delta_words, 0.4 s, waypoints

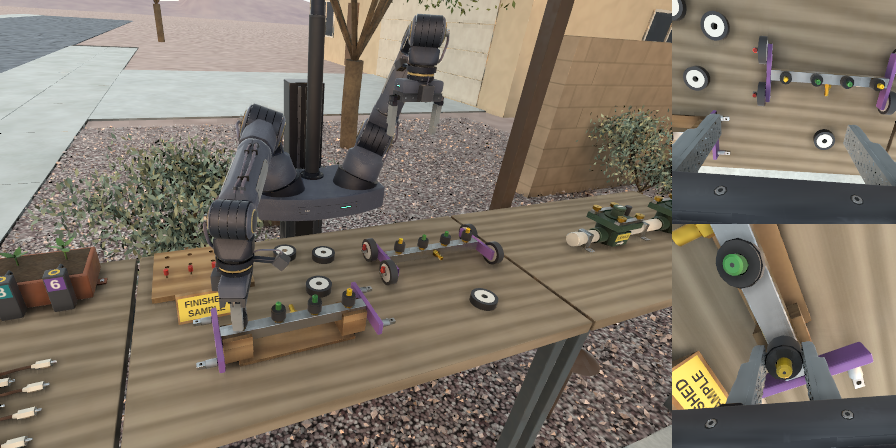R -161 541 588, 0 100 0, 7 0 -100, 31. L 208 234 964, 0 100 0, 94 0 35, 110. Base. Camera 641, 3 47 88, 100 -6 0

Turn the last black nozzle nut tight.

R right 0 cw 22 close 31 L right 0 tipaway 0 B500500500
